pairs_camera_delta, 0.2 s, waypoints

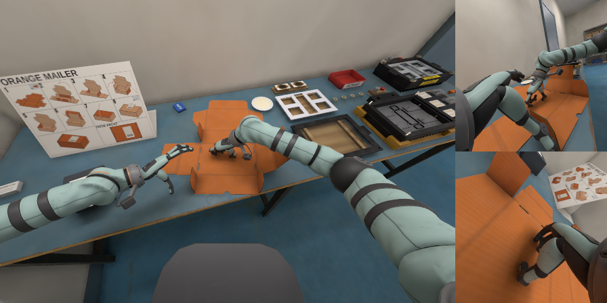R -19 21 655, 1 56 83, -98 -15 11, 32, tips 12 9 91, 13 70 91, 5 37 63. L -132 62 485, 72 36 59, -39 92 -9, 81, tips 13 31 89, 18 -110 90, 3 -109 92. Base. Head 0 46. Camera 554, 0 -56 -83

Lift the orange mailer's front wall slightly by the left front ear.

R: position x=+1 y=+7 z=+11 rotation rx=-0.5 ry=-0.5 rz=-0.1 grip=+2 thumb thumb_x=-2 thumb_y=+0 thumb_z=+1 index index_x=-1 index_y=+4 index_z=+2 middle middle_x=+0 middle_y=+0 middle_z=-1 | L: position x=+3 y=+4 z=+5 rotation rx=-2.5 ry=+2.3 rz=-4.6 thumb thumb_x=+0 thumb_y=-9 thumb_z=+8 index index_x=+0 index_y=+14 index_z=+10 middle middle_x=+0 middle_y=+12 middle_z=+9 | base forward=+0 left=+0 turn_left=+0.0
